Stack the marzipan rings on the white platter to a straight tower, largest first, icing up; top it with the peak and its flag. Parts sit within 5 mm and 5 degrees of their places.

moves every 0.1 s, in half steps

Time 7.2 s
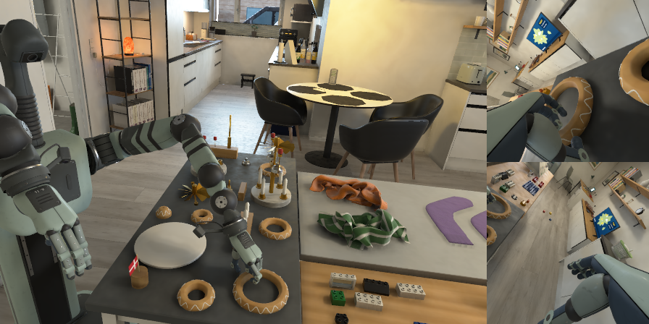C524 R432591361500600500583500444080t513490603i518589604m503590605r489590602e345550374 L509651413506600495431508572024t513486590i513436591m505463563r491466556e459581492

L496516502
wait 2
L499502503
hold
Lt500499500i500501500
Lt500496500i500505500
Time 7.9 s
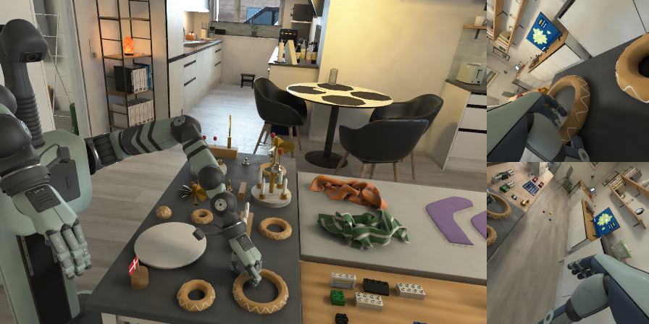C524 R432591361500600500583500444080t513490603i518589604m503590605r489590602e345550374 L509652413506600494431508572024t513486590i513436591m505463562r491466556e459582492

hold
Lt501496500i501505500
Li501504500
Li500504500
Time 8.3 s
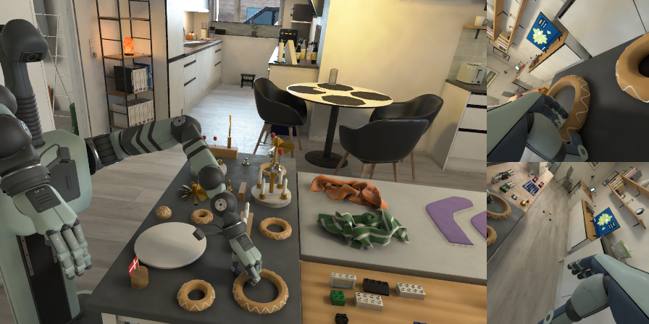C524 R432591361500600500583500444080t513490603i518589604m503590605r489590602e345550374 L509652413506600494431508572016t514481590i514442591m505463562r491466556e459582492

Lt500498500i500504500
Lt500497500i500504500
Lt500496500i500504500
Lt500501500i501504500
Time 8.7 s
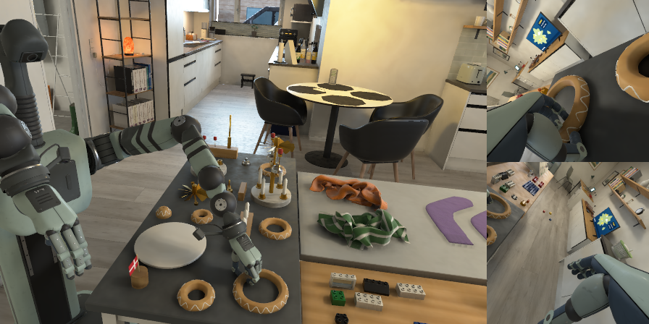C524 R432591361500600500583500444080t513490603i518589604m503590605r489590602e345550374 L509652413506600494431508572012t514479590i515446591m505463562r491466556e459582492

Lt499500500i500501500
Lt500496499i500503499m500500499r500500499
L498500501m500500498r500500498
L498492501t501495499i501504499r500500497
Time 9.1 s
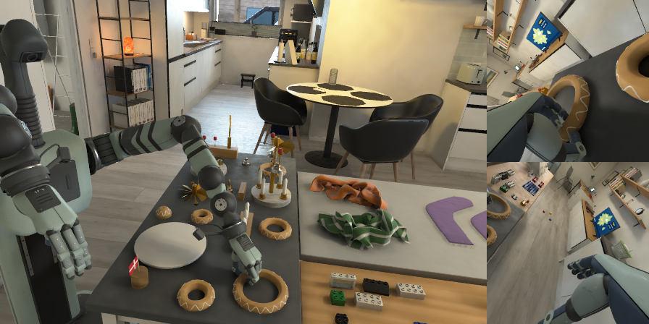C524 R432591361500600500583500444080t513490603i518589604m503590605r489590602e345550374 L509652413506600495431508572011t514478591i515446592m505463561r491466555e459582492

L498482501i501505498m500500497
L497466503498504501500t501494498i501507497r500500498
L492454506497508499500i501508496m500500497r500500498
L481444515499516498500t500493497i501509495r500500498
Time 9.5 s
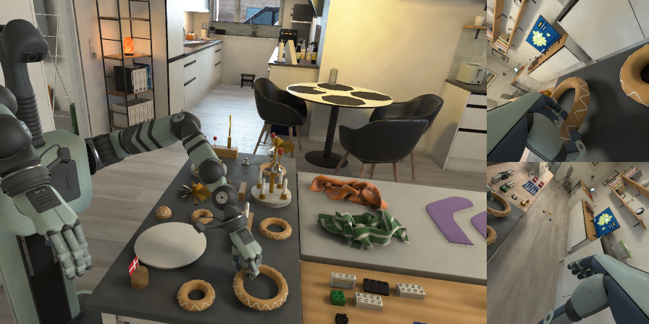C524 R432591361500600500583500444080t513490603i518589604m503590605r489590602e345550374 L509647414505600494433508574010t515477591i514446593m505463558r491466552e458578494

L467440528499524498500
L446446546497530499500t500492497i502510495m500500498r500499498
L427460562497532499500i502511494
L418476570497534499500t500491497i502512494m500500498r500499498e490496603
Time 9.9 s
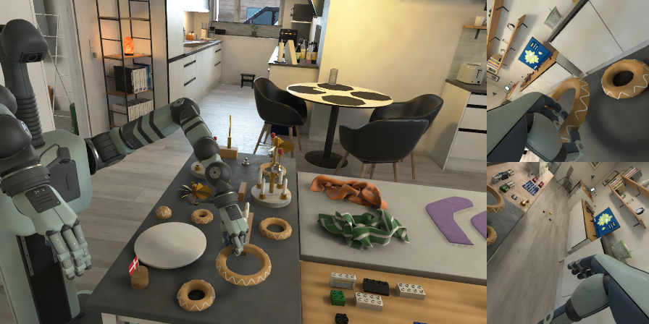C524 R432591361500600500583500444080t513490603i518589604m503590605r489590602e345550374 L498636423505600492450510586010t514477591i514446593m505463555r491465550e456571510

L414488572497536499500e487510602
L412498573497538499500m500499498r500499498e483518598
L414504572498536501500e480526592
L414508572498536501500
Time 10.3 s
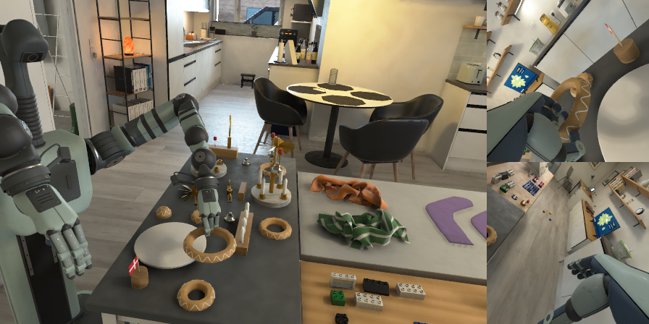C524 R432591361500600500583500444080t513490603i518589604m503590605r489590602e345550374 L479635438503599488475512596010t514477591i514447593m505463553r491464547e452575533

L414514572498536501500
L423520563498532501500
L434526554498528501500
L451528537498524501500
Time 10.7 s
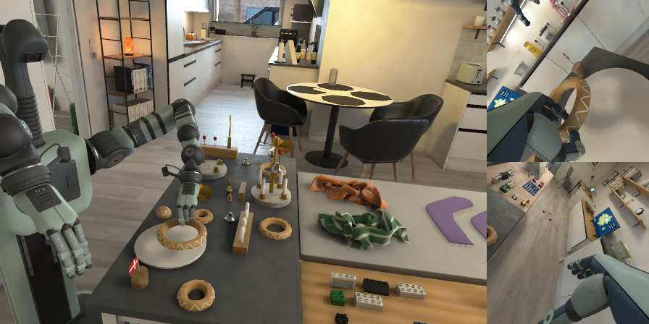C524 R432591361500600500583500444080t513490603i518589604m503590605r489590602e345550374 L463639452500599486499514599010t514477591i514447593m505462553r491464547e447585549

L466530526500518500500
L481526515500512500500
L490520507500508500500
L495512502
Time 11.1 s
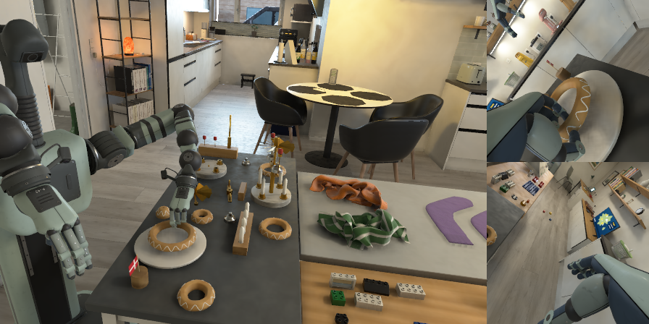C524 R432591361500600500583500444080t513490603i518589604m503590605r489590602e345550374 L458645456499599486510514599010t514477591i514447593m505462553r491464547e446590553

L498504501501502502500
L498498501
hold
L497498499
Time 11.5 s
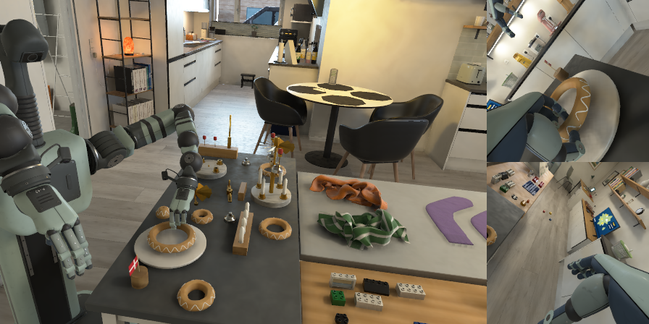C524 R432591361500600500583500444080t513490603i518589604m503590605r489590602e345550374 L458646456498599486511514598010t514477591i514447593m505462553r491464547e446590552

L496506500499500498500
L494514501498500496500
L494514501
L496508500
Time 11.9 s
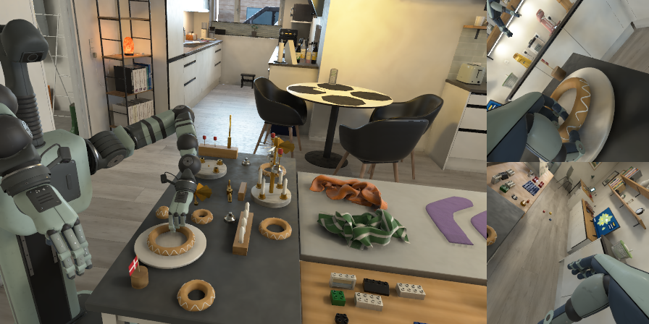C524 R432591361500600500583500444080t513490603i518589604m503590605r489590602e345550374 L457649456499599486511514598010t514477591i514447593m505462553r491464547e446591553

hold
L498500501
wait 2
L497500499t501493497i502509495
Lt500498499i500503498
L498498501t500501500i500499500
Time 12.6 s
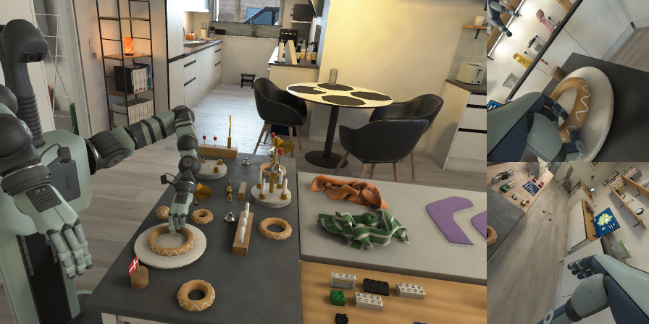C524 R432591361500600500583500444080t513490603i518589604m503590605r489590602e345550374 L457649456499599486511514598010t514477591i514446593m505462553r491464547e446591553

L498496501
Lt500502500i500499500
Li500499500
Lt499503500i499497500
Lt499506500i499492499m500501504r500501504
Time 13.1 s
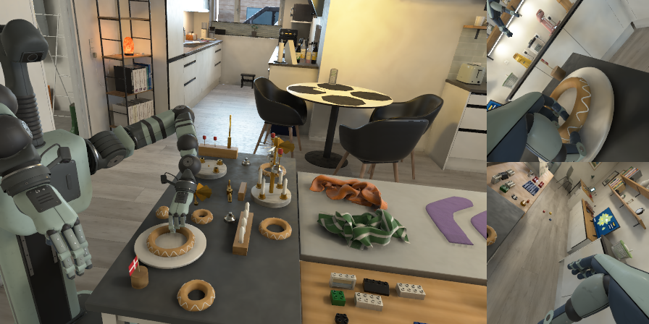C524 R432591361500600500583500444080t513490603i518589604m503590605r489590602e345550374 L457649456499599486511514598014t514480591i514444593m505462553r491464547e446591553

Lt499508500i499490499m500501506
Li499493499m500501506r500501505
Lt500502499m500500505r500501504
L497490499r500501504
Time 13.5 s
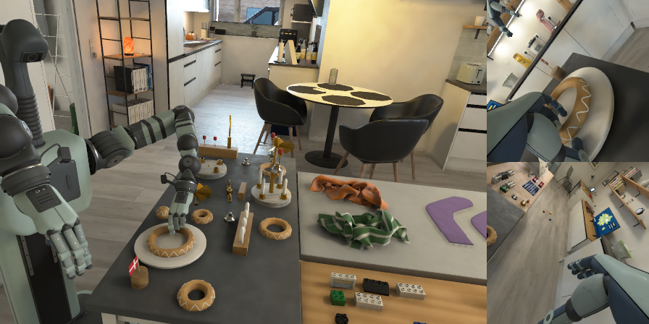C524 R432591361500600500583500444080t513490603i518589604m503590605r489590602e345550374 L457649456499599486511514598025t513487591i513435592m505464560r492466553e446591553

L498474501m500500502
L499460512500494500500
L502454528500486500500m500500501
L509456553500478500500
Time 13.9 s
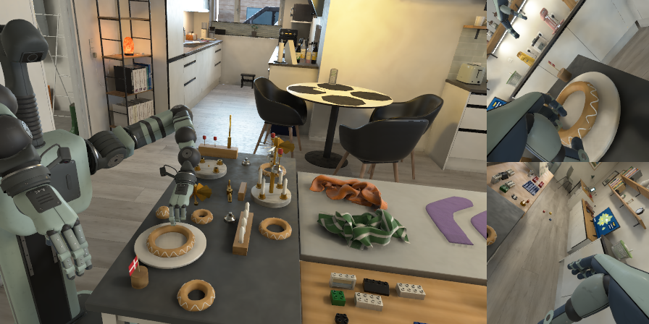C524 R432591361500600500583500444080t513490603i518589604m503590605r489590602e345550374 L458642459500599485506514599025t513486590i513435592m505464562r492466555e443592556

L516466579502470499500
L520478594502464499500
L525486600503462501500e462592532
L530490601503464501500e457552530
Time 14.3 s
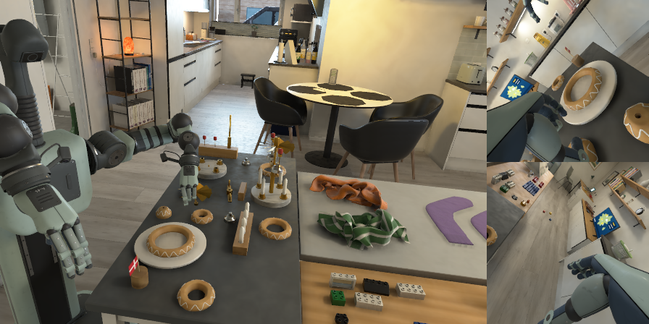C524 R432591361500600500583500444080t513490603i518589604m503590605r489590602e345550374 L463636478503599486481515597025t513486590i513435592m505464562r492466555e435612565

L533492602504464500500e455534527
L534492599504464500500e458522523
L539494596503462501500e459512521
L543496595503462501500e455500522
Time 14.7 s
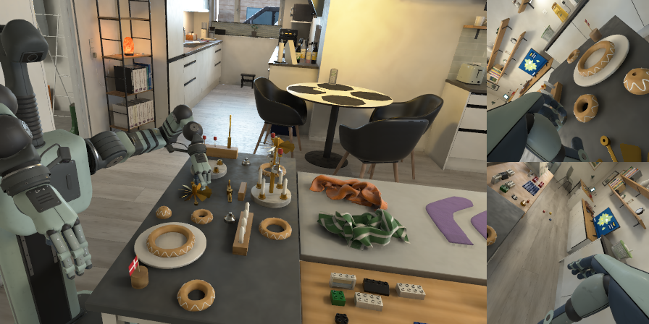C524 R432591361500600500583500444080t513490603i518589604m503590605r489590602e345550374 L471635500506599489455513588025t513486590i513435592m505464562r492466555e425618571

L544496592503464501500e457488522
L546498591503464501500e464480518
L548496588502464499500e467478515
L550498587502464499500e473474512
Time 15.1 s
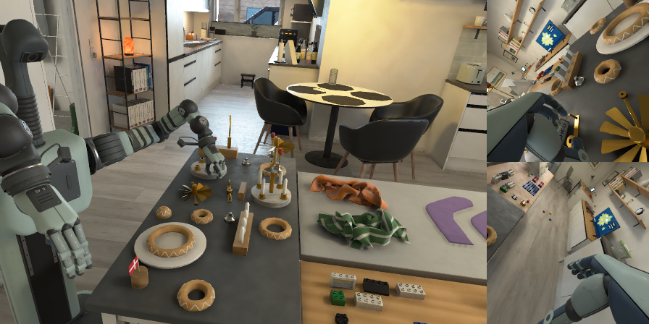C524 R432591361500600500583500444080t513490603i518589604m503590605r489590602e345550374 L482635520508599491432512573025t513486590i513435592m505464562r492466555e417614575

L555500587503464501500e480464509
L558502586503462501500e487462506
L559502583502462499500e494464501
L560502580500464500500e508468494
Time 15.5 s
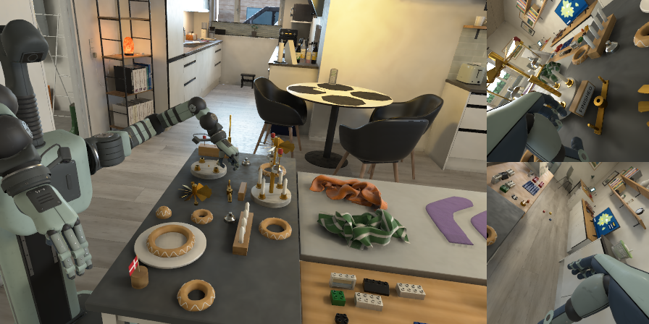C524 R432591361500600500583500444080t513490603i518589604m503590605r489590602e345550374 L495635539509599495415510551025t513486590i513435592m505464562r492466555e414607577

L564502579500464500500e521478493
L567506575502464499500
L569506574503464501500
L570508572501464502500
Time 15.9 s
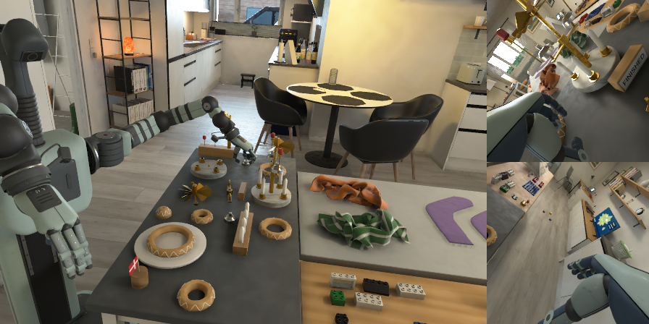C524 R432591361500600500583500444080t513490603i518589604m503590605r489590602e345550374 L510636557509600497404509526025t513486590i513435592m505464562r492466555e421603574

L572512568500464500500
L569516561502466499500
L560520550502470499500
L544522535502476499500
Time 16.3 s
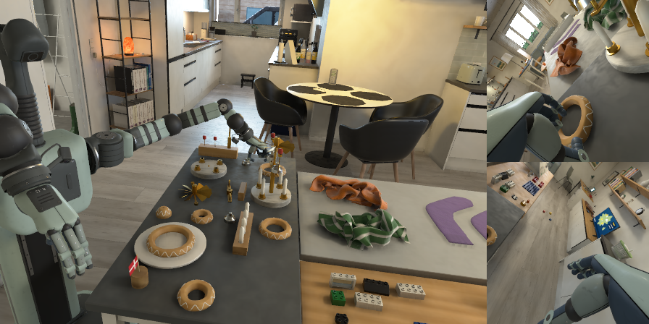C524 R432591361500600500583500444080t513490603i518589604m503590605r489590602e345550374 L525641571508600499400508501025t513486590i513435592m505464562r492466555e433604567

L526522519502484499500
L510516508500490500500
L501506502
hold
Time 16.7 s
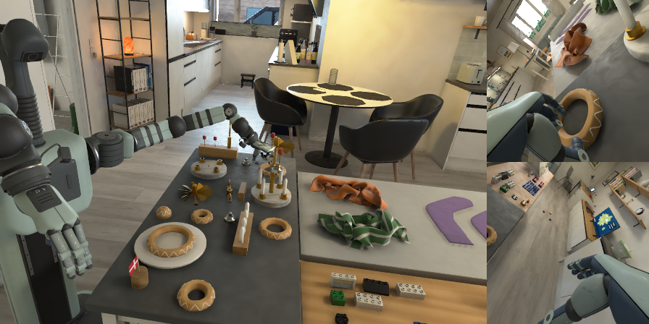C524 R432591361500600500583500444080t513490603i518589604m503590605r489590602e345550374 L529644573508600500401508492025t513486590i513435592m505464562r492466555e436605565

hold
hold
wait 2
L498496496
hold
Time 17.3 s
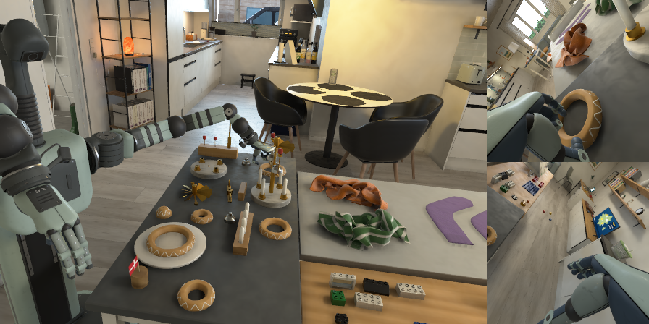C524 R432591361500600500583500444080t513490603i518589604m503590605r489590602e345550374 L529644573508600500401508492025t513486590i513435592m505464562r492466555e436605565

hold
hold
L492512501
L486528502
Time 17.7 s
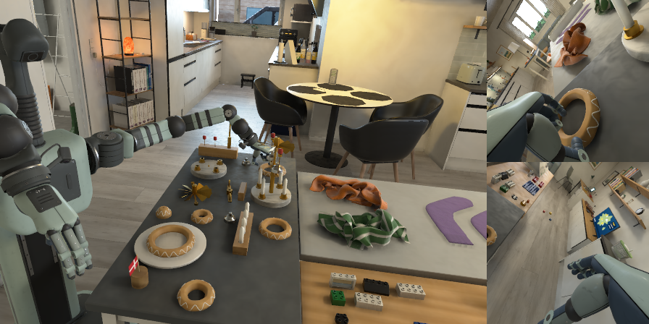C524 R432591361500600500583500444080t513490603i518589604m503590605r489590602e345550374 L529646573508600500401508492025t513486590i513435592m505464562r492466555e436605565

L487534501
L494532501
L498524501
L497516499
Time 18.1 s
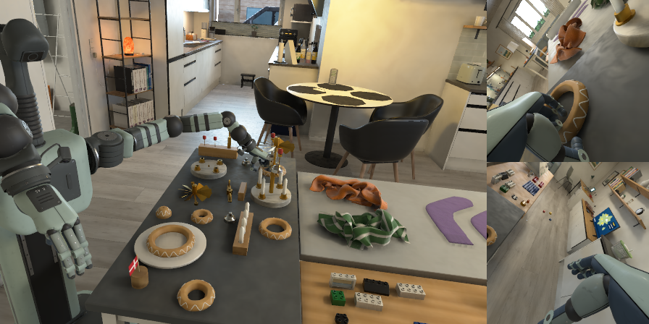C524 R432591361500600500583500444080t513490603i518589604m503590605r489590602e345550374 L528653573508600500401508492025t513486590i513435592m505464562r492466555e433605567

hold
Lt501500501
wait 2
Lt501498501i501504500
Lt501496501i501505500
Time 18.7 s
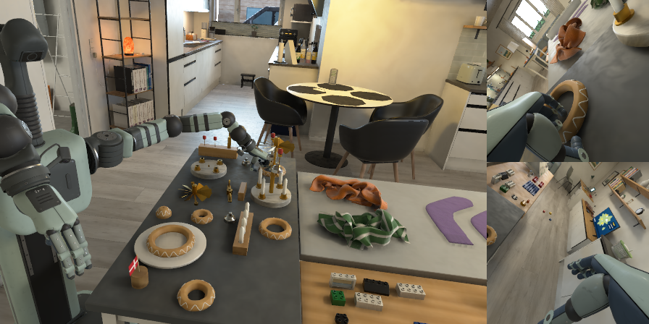C524 R432591361500600500583500444080t513490603i518589604m503590605r489590602e345550374 L528653573508600500401508492023t513485590i513436592m505464562r492466555e433605567

Li501505500
Li501505500
Li500505500
Lt500497500i500505500
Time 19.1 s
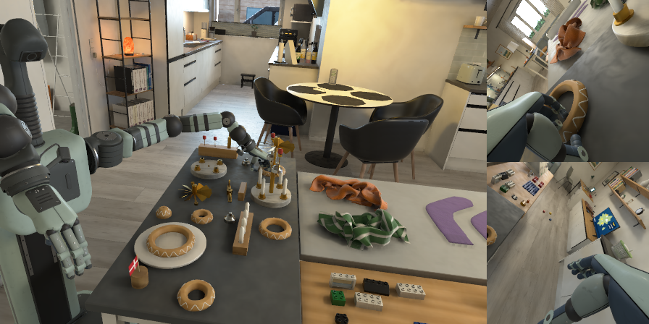C524 R432591361500600500583500444080t513490603i518589604m503590605r489590602e345550374 L527653573508600500401508492018t513483590i515443592m505464562r492466555e433605567

Lt500496500i500505500
Lt501496500i501505500
Lt501496500i501505500
Lt501496501i500500499
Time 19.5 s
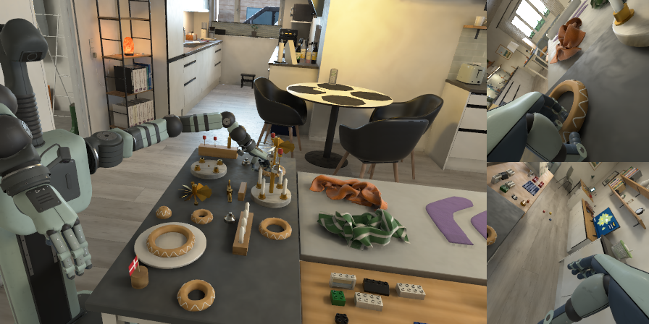C524 R432591361500600500583500444080t513490603i518589604m503590605r489590602e345550374 L528653573508600500401508492012t514480590i515447592m505464561r492466555e433605567

Lt500498499i500503498
Lt500497499i500504498m500500499r500500498
L500498500i501506498m500500498
L498488501t500497499m500500498r500500497
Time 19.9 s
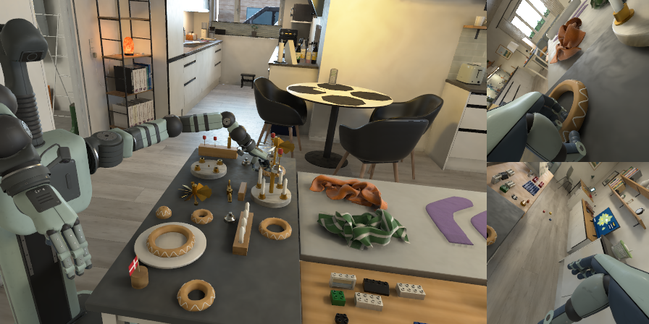C524 R432591361500600500583500444080t513490603i518589604m503590605r489590602e345550374 L528653573508600500401508492010t514478590i515447592m505464560r492466554e433605567

L497474499500504500500t500496499i501506498m500500497
L495462498502508499500t500496498i501507497r500500498
L489450496501514497500t500496498i501508496m500500497r500499498
L482440495499520498500t501495498
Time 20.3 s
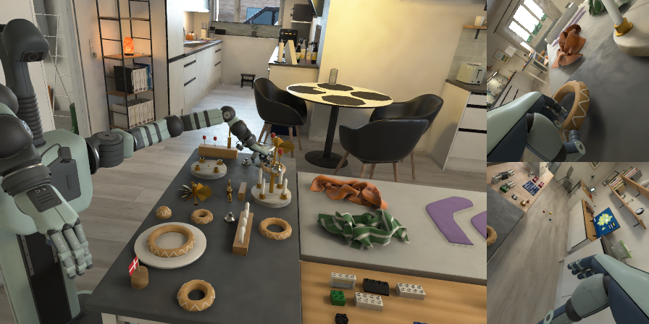C524 R432591361500600500583500444080t513490603i518589604m503590605r489590602e345550374 L527646573508600500400508498010t514477591i515447592m505464557r492466551e433605567

L469434490500528500500t501495497i502509495m500500498r500499498
L451434483500534500500
L437440476499536498500t500493497i502511495m500499498r500499498
L430452470499534498500e463494521
